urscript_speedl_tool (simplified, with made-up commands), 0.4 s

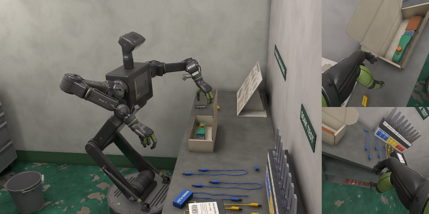R -126 849 1464, 8 100 -1, 88 -7 -46, 30, tips 15 24 124, 24 69 126, 7 69 125, -10 40 66, -22 39 60. L 213 833 1957, -3 99 11, -71 -9 70, 70, tips 15 -4 124, 24 -89 125, 7 -89 125, -10 -41 66, -21 -39 60. Base. Camera 992, -3 40 92, 100 7 0

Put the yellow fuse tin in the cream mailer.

right: speedl(in_tool([0.001, -0.001, 0.000, 0.00, 0.00, 0.00]), a=5)
right: rq_move(176)
right: set_thumb([0.000, 0.000, 0.000])
right: set_index([0.000, 0.000, 0.000])
right: set_middle([0.000, 0.000, 0.000])
right: set_ring([0.000, 0.000, 0.000])
right: set_little([0.000, 0.000, 0.000])
left: speedl(in_tool([-0.207, 0.083, 0.035, 0.14, -0.13, 0.68]), a=5)
left: rq_move(69)
left: set_thumb([0.000, 0.000, 0.000])
left: set_index([0.000, 0.000, 0.000])
left: set_middle([0.000, 0.000, 0.000])
left: set_ring([0.000, 0.000, 0.000])
left: set_little([0.000, 0.000, 0.000])
set_base([0.000, 0.000, 0.000])
